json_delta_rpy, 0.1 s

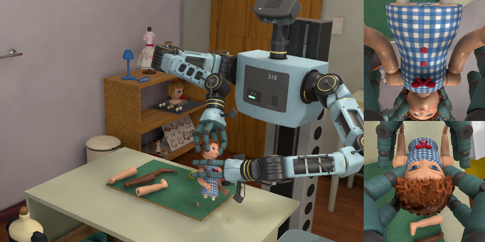R 477 72 185, 50 35 -79, 86 -7 51, 38, tips 19 -26 129, 19 28 130, -19 30 131, -19 -28 130. L 511 112 131, 12 -92 -37, 87 -8 48, 112, tips 19 66 131, 19 -66 131, -19 -66 131, -19 66 131. Base. Camera 1448 972 733, -65 -69 -32, -73 68 2

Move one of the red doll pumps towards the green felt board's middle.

{"right": {"grip": 0.21}, "left": {"rotation": {"roll": 0.5, "pitch": -0.2, "yaw": 0.0}, "grip": 0.96, "thumb": {"thumb_x": 0.0, "thumb_y": -2.5, "thumb_z": 0.0}, "index": {"index_x": 0.0, "index_y": 2.7, "index_z": 0.1}, "middle": {"middle_x": 0.0, "middle_y": 3.0, "middle_z": 0.0}, "ring": {"ring_x": 0.0, "ring_y": -2.8, "ring_z": -0.1}}}
